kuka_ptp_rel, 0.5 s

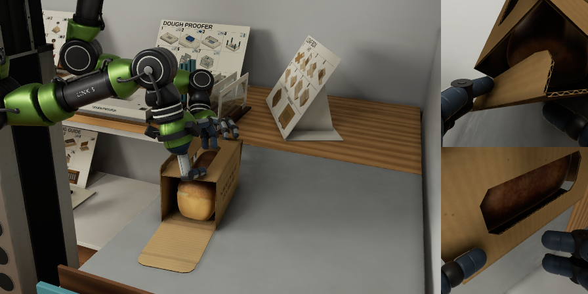R joints -16 -7 118 -8 -95 -68, 467 -53 141, 32 60 -74, -9 79 60, 46, tips 0 -32 130, 12 31 130, -12 31 131. L joints 24 -22 104 44 -85 -54, 420 151 82, 73 -65 -22, -46 -23 -85, 53, tips 0 32 130, 12 -28 146, -12 -47 146. Torso joints 747. Base. Camera 797 -861 548, -32 86 -40, 93 36 2

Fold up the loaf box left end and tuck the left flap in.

R: GRIP(58.3)
L: PTP_REL {A1 -3.21, A2 -0.12, A3 3.00, A4 -3.67, A5 -0.33, A6 2.11}
L: GRIP(53.9)
L: SET_index({index_x 0.0, index_y -5.0, index_z 1.6})
